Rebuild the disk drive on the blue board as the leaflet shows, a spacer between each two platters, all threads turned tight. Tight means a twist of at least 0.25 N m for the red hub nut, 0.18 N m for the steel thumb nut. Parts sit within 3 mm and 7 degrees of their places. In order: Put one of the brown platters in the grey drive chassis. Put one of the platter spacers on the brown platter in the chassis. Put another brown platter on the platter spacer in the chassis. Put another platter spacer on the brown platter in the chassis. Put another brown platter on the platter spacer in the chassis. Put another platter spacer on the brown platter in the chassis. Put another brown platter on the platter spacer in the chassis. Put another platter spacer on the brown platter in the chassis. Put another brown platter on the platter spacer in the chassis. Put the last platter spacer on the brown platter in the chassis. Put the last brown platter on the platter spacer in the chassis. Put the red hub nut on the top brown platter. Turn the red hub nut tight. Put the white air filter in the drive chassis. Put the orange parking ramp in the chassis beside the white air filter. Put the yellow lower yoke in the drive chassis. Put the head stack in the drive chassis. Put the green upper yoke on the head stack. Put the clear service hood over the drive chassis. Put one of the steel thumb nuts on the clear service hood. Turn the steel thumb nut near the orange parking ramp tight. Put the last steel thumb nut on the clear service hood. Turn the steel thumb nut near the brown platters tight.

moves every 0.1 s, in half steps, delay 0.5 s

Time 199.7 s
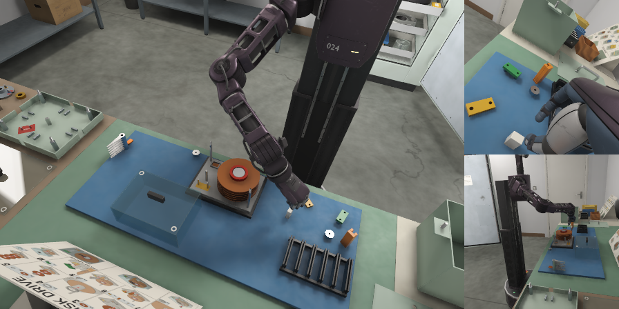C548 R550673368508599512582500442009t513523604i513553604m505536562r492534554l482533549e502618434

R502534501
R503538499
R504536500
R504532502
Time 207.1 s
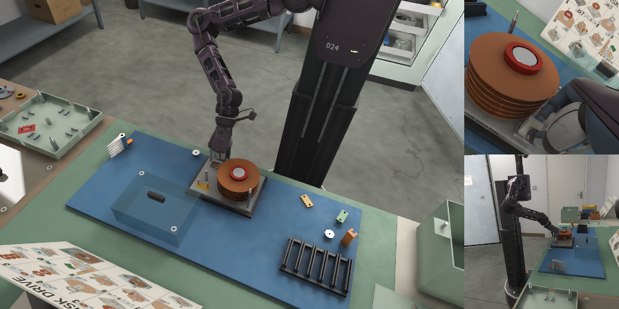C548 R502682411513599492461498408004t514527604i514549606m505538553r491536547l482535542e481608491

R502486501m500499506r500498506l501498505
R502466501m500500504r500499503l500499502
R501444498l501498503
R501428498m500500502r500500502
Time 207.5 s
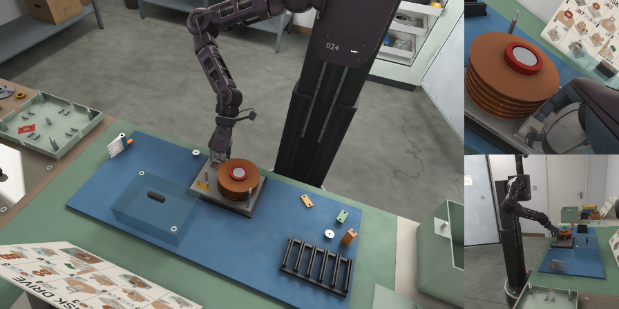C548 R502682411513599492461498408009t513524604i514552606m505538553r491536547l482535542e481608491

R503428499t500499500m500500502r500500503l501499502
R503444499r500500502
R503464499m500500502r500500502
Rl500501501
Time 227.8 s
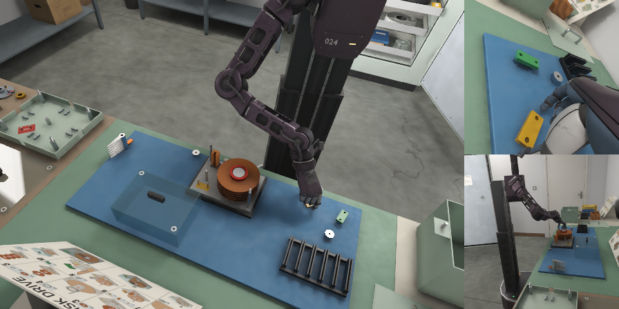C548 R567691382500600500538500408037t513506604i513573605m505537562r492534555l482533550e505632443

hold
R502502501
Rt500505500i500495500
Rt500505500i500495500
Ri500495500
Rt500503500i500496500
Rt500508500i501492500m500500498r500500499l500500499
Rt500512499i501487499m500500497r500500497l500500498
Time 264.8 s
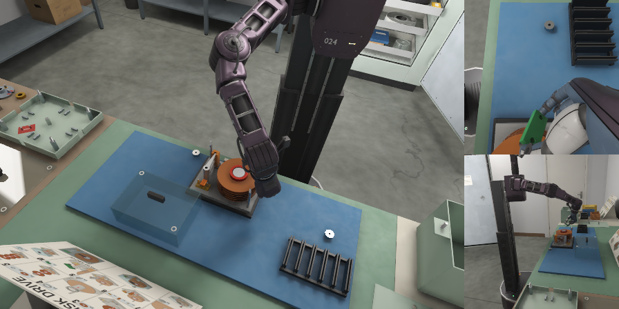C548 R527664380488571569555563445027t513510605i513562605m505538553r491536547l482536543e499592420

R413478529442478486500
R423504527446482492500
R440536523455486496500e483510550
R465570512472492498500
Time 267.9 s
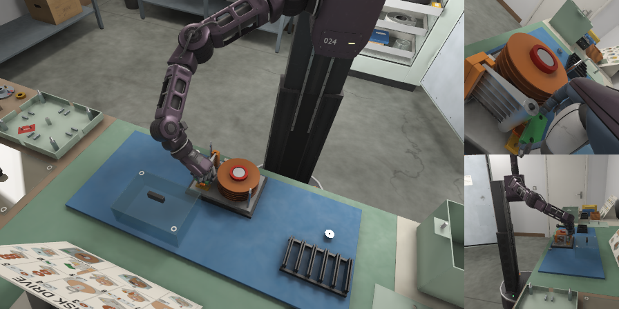C548 R485679390503600497593496463027t514510605i513562605m505538553r491536547l481536543e479604451

R502500501
hold
hold
Rt500510499i501490499
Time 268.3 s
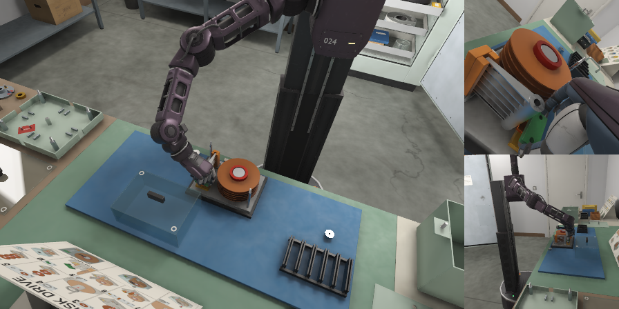C548 R485682390504600497593496463027t514510605i513562605m505538553r491536547l481536543e480605450

Rt500503500i500497500
Rt500499500i500501500
Rt500497500i500503500
Rt500495500i500505500
Rt499495500i500508500m500499504r500499504l501498502
Rt499499500i500506500m500500505r500499503l500499502
Rm500500505r500498505l500499503
R502494501t500502500m500500505r500500503l500499502
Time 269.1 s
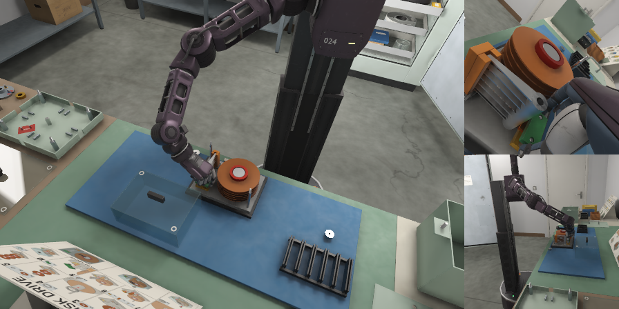C548 R485683390503600497593496463029t514509605i513564606m505538553r491536547l481536543e480606450

R502466501m500499504r500501503l501498503
R502438501t500501500m500499504r500500503l501499503e475458519
R503428504r500500502l501499502e474454521
R504438502e482464516
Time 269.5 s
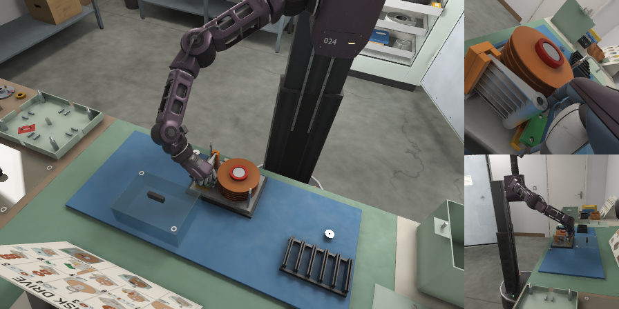C548 R485683390503600497593496463036t513505605i513571606m505537557r491535550l482534545e480606450

R504462502r500499501l500500501
hold
R502498501
hold
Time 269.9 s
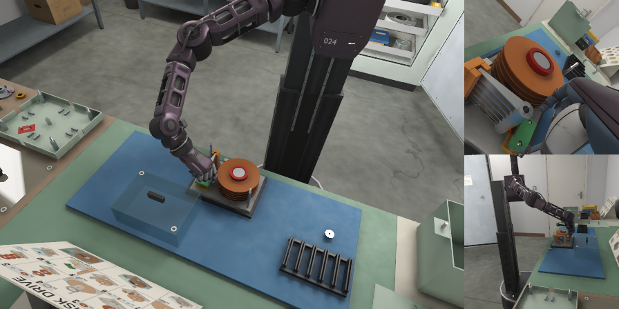C548 R485675389503600497593496463034t513507605i513571606m505536562r491535554l482533548e478602452

Rl500500501
Rt500498500i501503500m500500503
Rt500493500i503509500m499503518
Rt500487500i505512500m499521536
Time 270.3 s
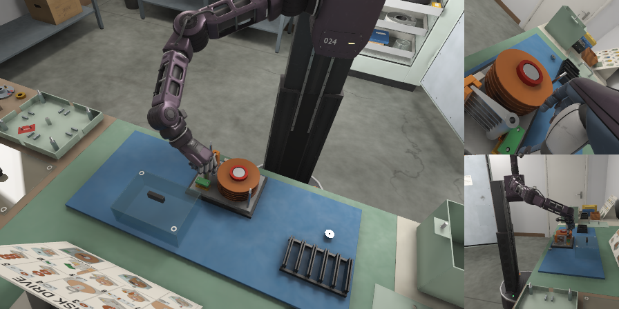C548 R485668390503600497593496463034t513507605i513571606m505536562r491534555l482532549e475597455

Rt500485499i505514499m500541537
Ri505509499m501549524
Rt500494499i503505499m501532508
Rm501518500
hold
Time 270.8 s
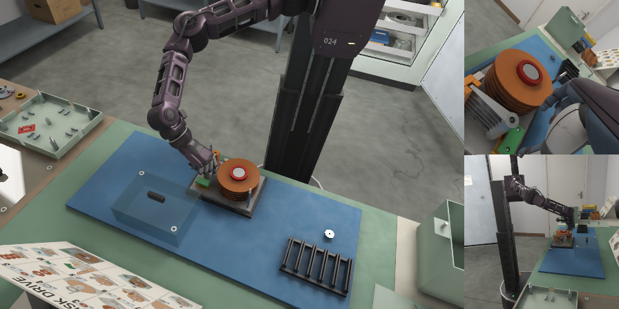C548 R485669390503600497593496463038t513505605i514575606m505536568r491534555l482532550e475597454

R500496500500504500500t500506501i500495501m500494500
R489490490500520500500t500511501i500488501m500488500
R475484482502538501500t500515501i500487500m500488500
R467480476502552501500t500513500i500489500m500488500
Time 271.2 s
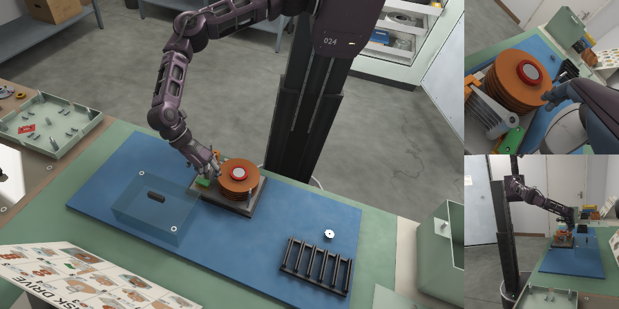C548 R485669390503600497593496463081t513490604i520588605m505583606r491534555l482532550e475597454

R464478474502558501500t500512500i500489500m500488500
R461474470500562500500t500514500i500488500m500488500
R461474470500560500500t500506500i500489500m500490500
R461476470502560501500t500504500i500495500m500495500
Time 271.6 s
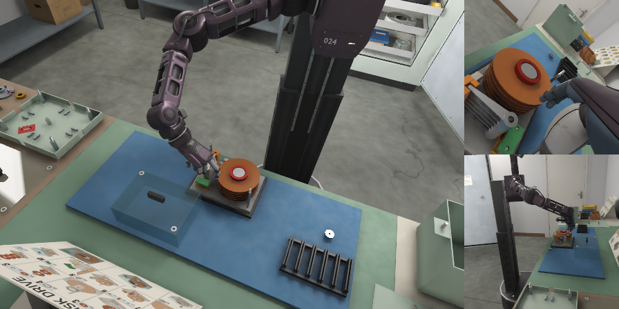C548 R484668389503600497591496458075t513495604i520583606m505582605r491534555l482532550e475596455

R463478471502560501500t500503500i500497500m500497500e496476500
R461476470502562501500
R460476472502562501500t500501500i500498500m500498500
R462478473502560501500t500507499i499495499m500495499r500500499l501501499
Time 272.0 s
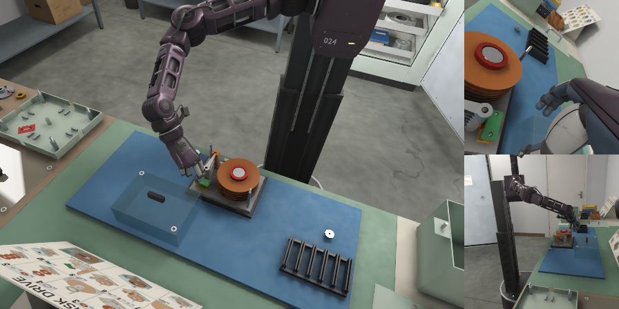C548 R477664383502600498567497426044t513511605i520568606m505567605r491534555l482532550e473594458

R465480472500560500500t500503500i500498500m500498500r501500500l501500500
R466484473499556502500t500501500i500501500m500501500
R470488475501550503500r500500501
R475494479502544501500t500498500
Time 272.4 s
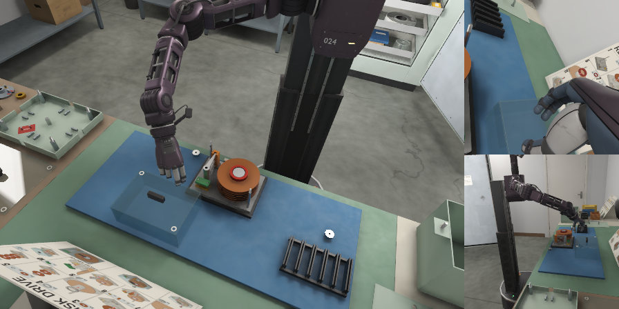C548 R468659377501600499530498405033t513516605i520561605m505561605r491534555l482532550e472589458

R477504483502538501500
R486522491502524501500
R495536497e511512481
R500528500
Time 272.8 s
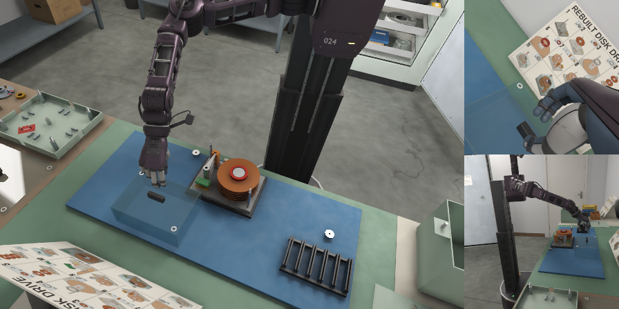C548 R460655371501600499488499401027t513520604i520559605m505559605r492534555l482533550e473586455

R504510502
hold
hold
hold
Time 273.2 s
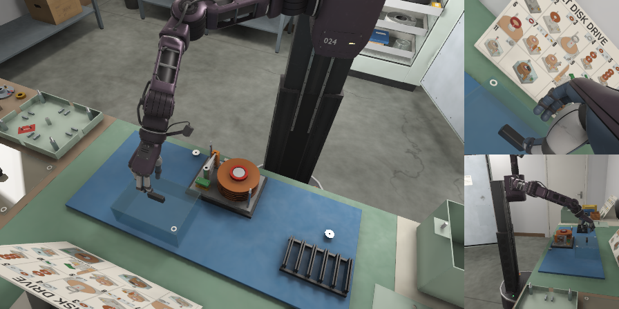C548 R455657367500600500463500407030t513518604i520561605m505561605r492534556l482532550e475586450

hold
R502516501500502500500
R502534501
R504540502
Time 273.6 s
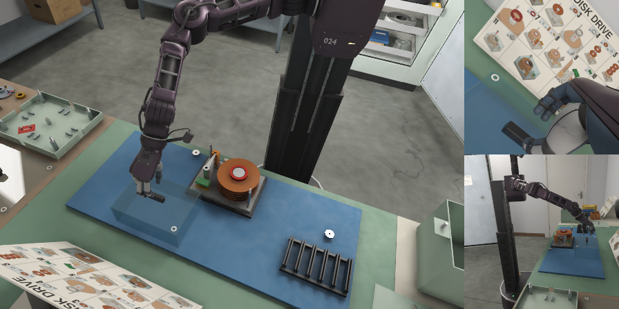C548 R454660367500600500462500407030t513518604i520561605m505561605r492534556l482532550e476587448

R504536502
R502530501
R504526502
R504516502
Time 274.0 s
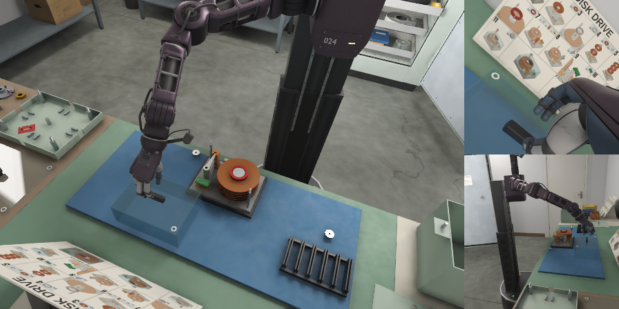C548 R454661367500600500462500407030t513518604i520561605m505561605r492534556l482532550e476588448

hold
hold
hold
hold
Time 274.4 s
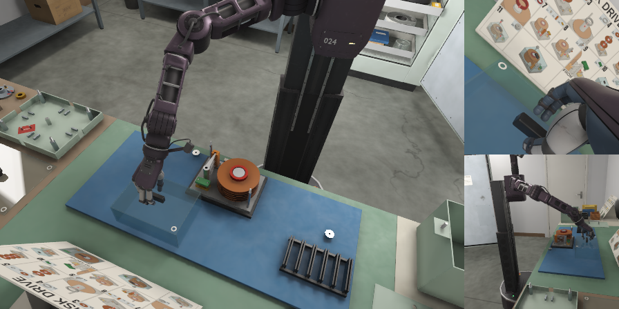C548 R454670367500600500462500408030t513518604i520561605m505561605r492534556l482532550e478592445

Rt500505500i500495500m500495500
hold
Rt500505500i500495500m500495500
Rt500504500i500495500m500495500
Rt500504500i500495500m500495500
Ri500495500m500495500
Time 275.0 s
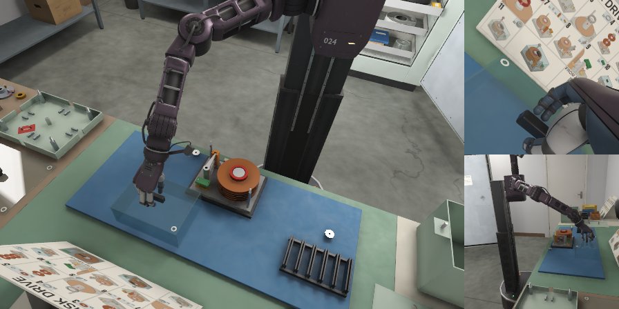C548 R454672367500600500462500408030t513518604i520561605m505561605r492534556l482532550e479594444

Rt500504500i500494500m500495500
Rt500504500i500495500m500495500
Rt500501500i500499500m500499500
Rt500508498i499496498m500497498r500500499l500500499
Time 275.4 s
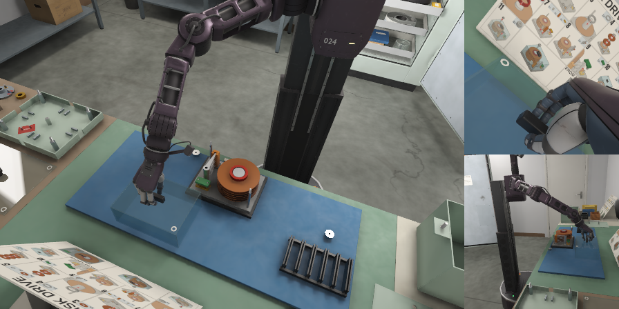C548 R454672367500600500462500408019t513523604i520555605m505555605r492534556l482532550e479594444

Rt501515495i498493497m499494496r500500497l500500498
Rt502518493i498491496m499492495
Rm499492496l501500498
Rt502518494i499490497m500491497r500500498l501500498
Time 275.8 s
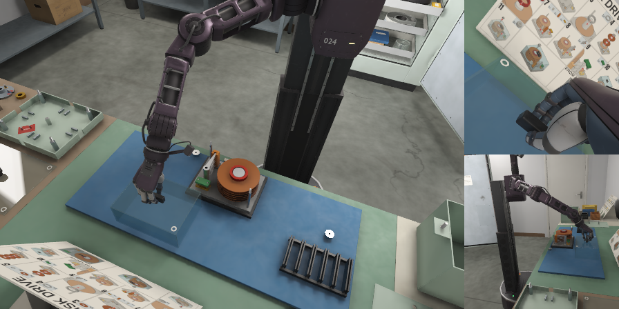C548 R454672367500600500462500408012t513526605i520550606m505550606r492534556l482532550e479594444

Rr500500498
Rr500500498l500500498
hold
Rr500500498l500500498
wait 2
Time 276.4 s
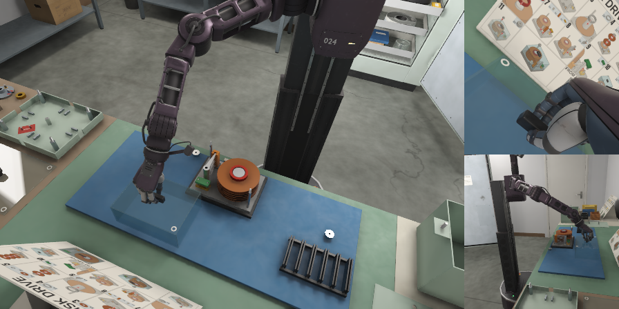C548 R454672367500600500462500408009t513528604i520549605m505549605r492534553l483533548e479594444

R505498503r500501498l500501499
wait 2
R505466503
R509432504t502518493r500501499l500501499
R524404514
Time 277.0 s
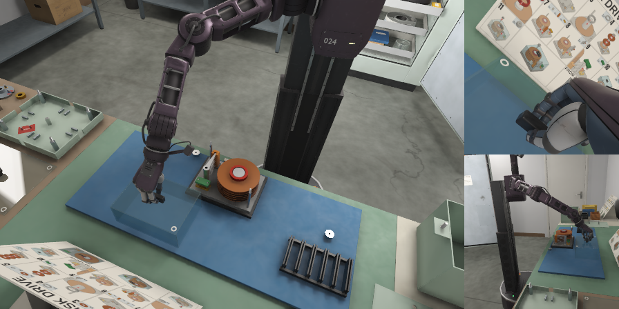C548 R454672367500600500462500408009t513527605i521549606m506549605r492533550l482533545e479594444

R551396529
R579408544e470450568
R599430554
R613446560m499491495r499501499l500501500
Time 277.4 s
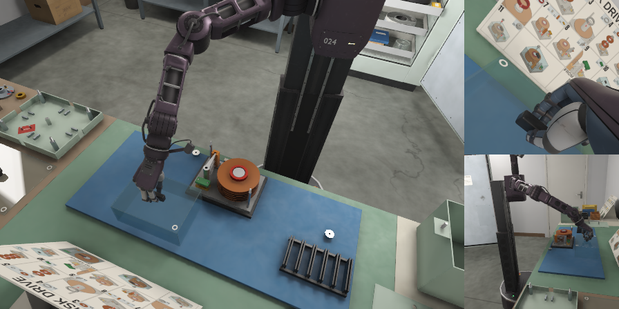C548 R455668367500600500462500408009t513527605i521549606m506549606r492534548l482534544e478592445

R613454560
R615458561
R615462561
R604468556
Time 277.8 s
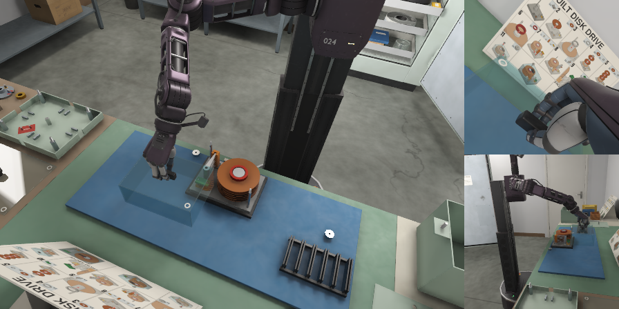C548 R466650374500600500462500408009t513528604i521549606m506549606r492535547l482535543e472582457

R587480546
R559502530
R536520517
R516518508
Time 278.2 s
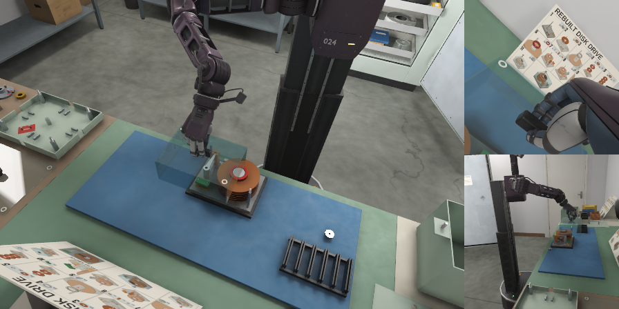C548 R488641386499600499462499408009t513527604i521549606m506549605r491536547l482535543e469580467

hold
R504498502
hold
R504500500
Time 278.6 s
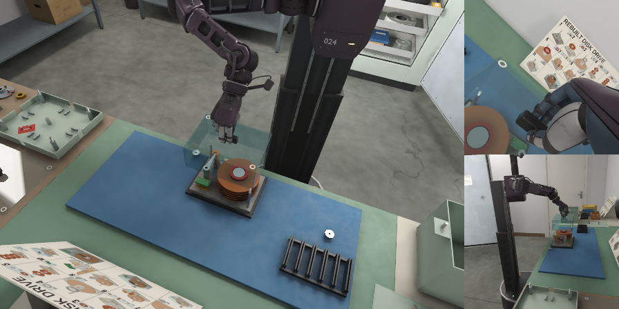C548 R503639394500600500462499408009t513528604i521549606m506549605r491536547l482536543e469580467

R503508499497502501500
R501520498495502502500
R500534500e503508495
R502546501e503508488
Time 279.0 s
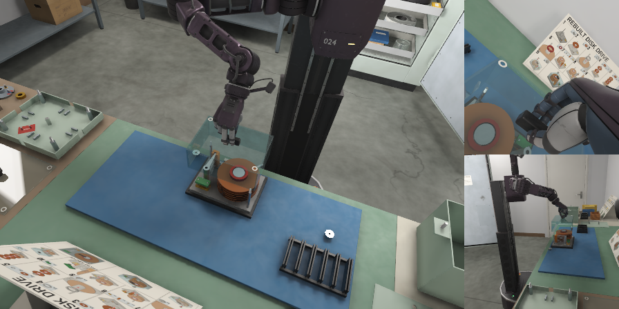C548 R504641395500600500462500408009t513528604i521549606m506549605r491536547l482536543e469580466

R504556502
R502560501
R502558501
R504550502
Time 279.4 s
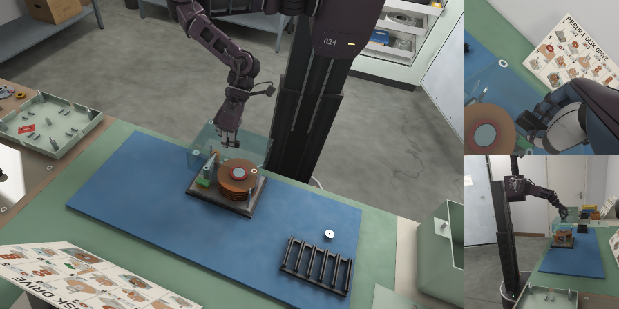C548 R504644394499600498461498408009t513528604i521549606m506549605r491536547l482536543e469581466

R504530502
hold
hold
hold
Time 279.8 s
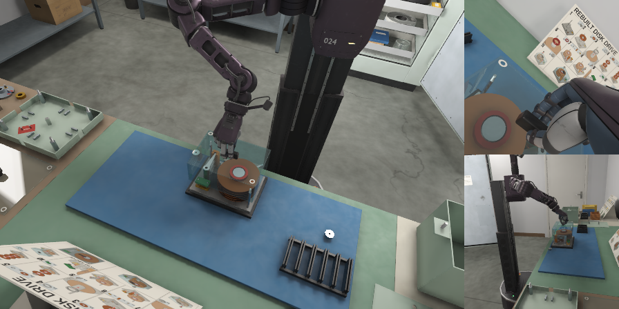C548 R504654394499600498461498408009t513528604i521549606m506549605r491536547l482536543e470584462

Rt503518494i497490496
hold
R500496500
hold
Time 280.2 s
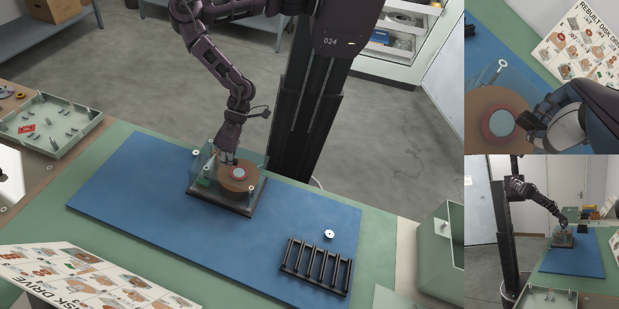C548 R504662394499600498461498408009t513528604i521549606m506549605r491536547l482536543e471587460

hold
R502498501
hold
hold
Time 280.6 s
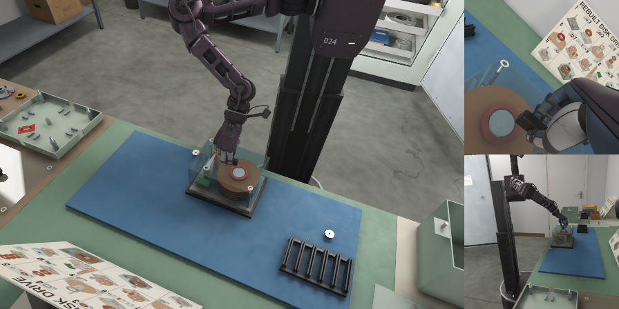C548 R504662394499600498461498408009t514527605i519549606m506549605r491536547l482536543e471587460

R502498501498492499500
R502500501498486499500
R502506501500488500500
R504512502
R504518500
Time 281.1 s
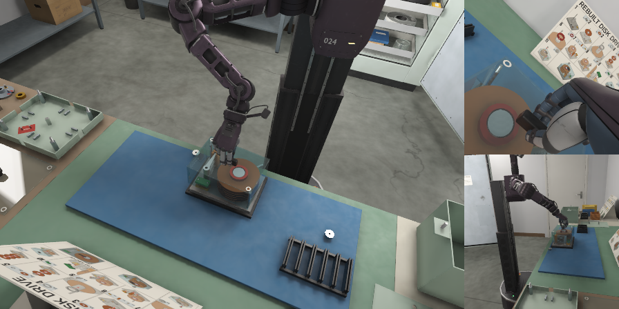C548 R504662394499600498461498408009t514527605i519549606m506549605r491536547l482536543e471587460

R503520499t501518493m499493497
R502512501
hold
hold
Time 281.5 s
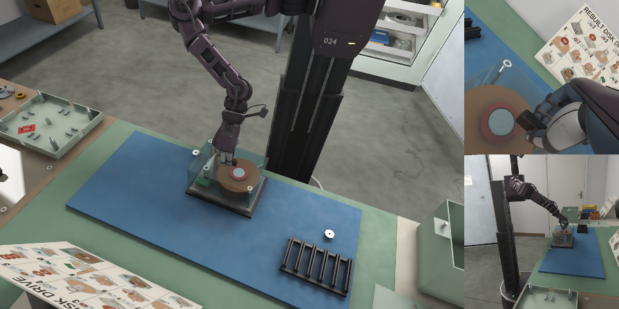C548 R504662394500600497466497406009t514527605i519549606m506549605r491536547l482536543e471587462

R502498501t500509497i500495498m500496498
Rt500499500i500499500m500499500
Rt500498500i500502500m500502500
R502492501t500496500i500504500m500504500
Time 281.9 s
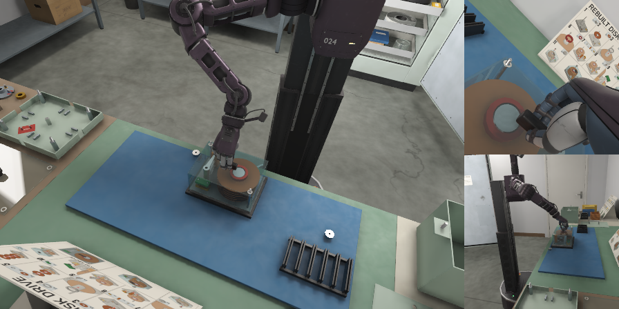C548 R504666394500600497468498405009t514527605i519549606m505549605r491536547l482536543e471589460

R501470503t500491499i500512499m500511499r500500501l500500501
R497448507500504500500t500487500i500515500m500515500r500498505l501498504
R483450527500516500500t499490500i500511500m500512500r500499504l500499503
R463468549502530501500t499495500i500505500m500506500r501498504l501498504
R444490571503544499500r500500504l500499503
R431504585503554499500
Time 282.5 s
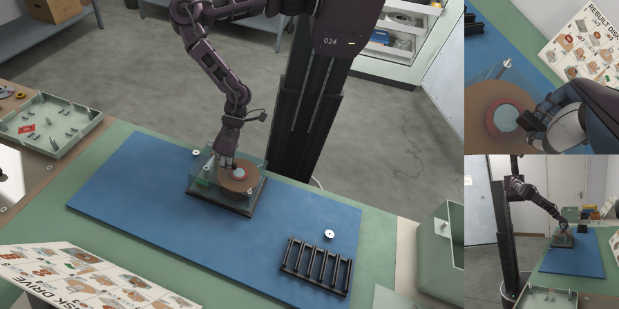C548 R504666394500600497467498405014t514525605i520551606m505551605r491536547l482536543e471589461

R427516589503558499500
R426524591502558501500r500500502l500500501
R435536580502552501500
R446550567502544501500
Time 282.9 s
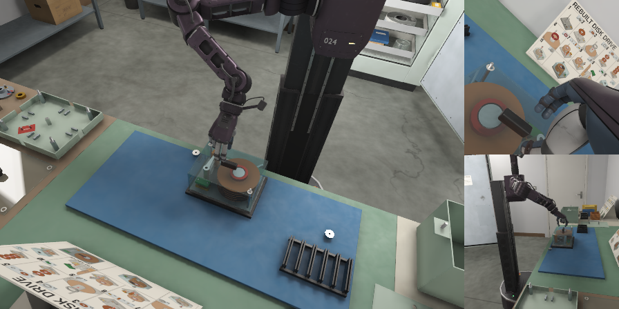C548 R500657399500600498457498410039t513513604i520565606m505565605r491534551l482534546e469585468

R467568542502528501500l501500501
R482580520502514501500
R495576506
R502558501500502500500e502520459
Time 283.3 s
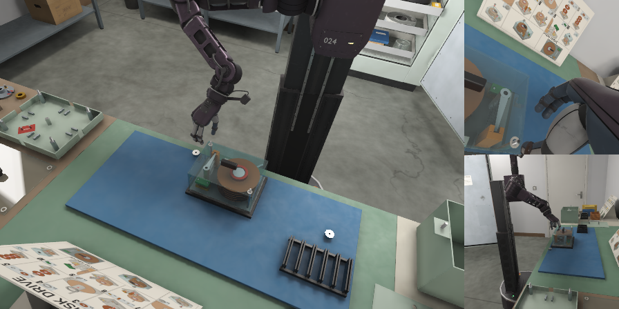C548 R486659415500600499429499430039t513513604i520565606m505565605r491534554l482533549e468582482

R503530499
hold
R502500501
hold
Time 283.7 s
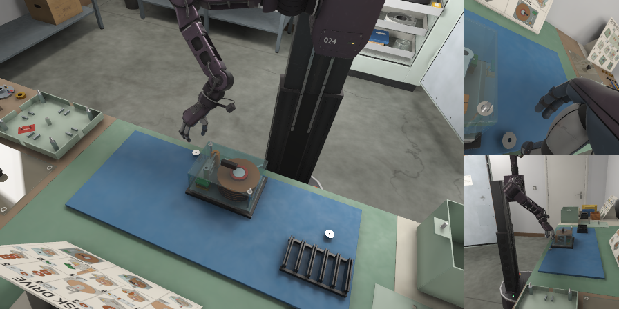C548 R476671427500600499413500451039t513513604i520565606m505565605r492534556l482533550e468585481

R503502499
R503518499500498500500
R503534499500496500500
R503538499
